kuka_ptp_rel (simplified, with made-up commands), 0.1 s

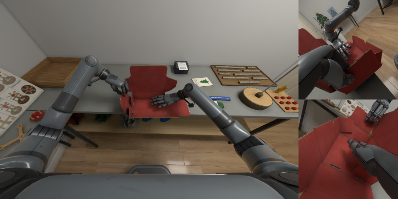R joints 22 39 -27 97 87 -70 -54, 517 -110 784, -5 22 -97, 11 97 22, 28, tips 59 103 74, 33 142 97, 6 153 102, -22 145 97. L joints 31 41 -14 100 93 -94 -57, 531 160 913, -3 -16 -99, 13 98 -16, 0, tips 17 -36 123, 24 -51 125, 6 -51 123, -13 -48 120. Torso joints 622. Base. Head 0 52. Camera 123 0 1371, 62 0 -78, 0 -100 0

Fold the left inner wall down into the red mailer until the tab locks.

R: PTP_REL {A1 1.20, A2 0.76, A3 -1.79, A4 0.82, A5 -2.73, A6 -0.97, A7 2.10}
R: GRIP(27.7)
